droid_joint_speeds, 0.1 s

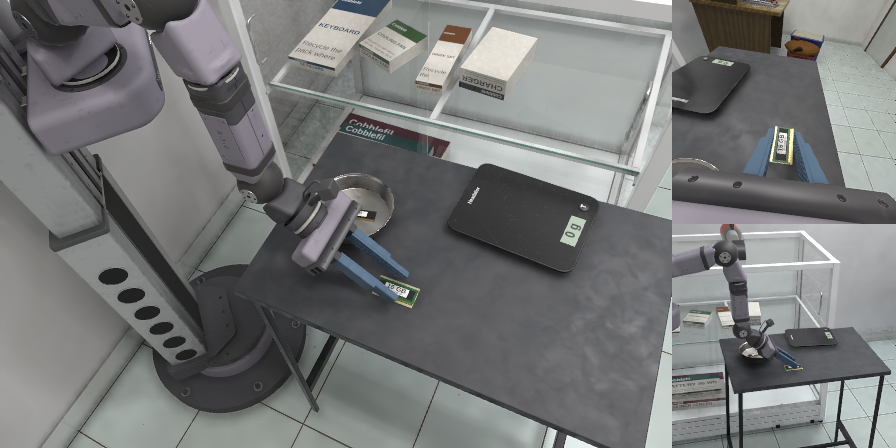R joints 55 65 111 -8 -47 1, 401 -433 25, 53 -57 -63, -73 -68 0, 34. Torso joints 807. Camera 257 -838 787, 10 59 -80, 93 -34 -13

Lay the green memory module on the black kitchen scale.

[0.00, 0.06, -0.03, 0.00, -0.03, -0.01, 0.73, 0.000]
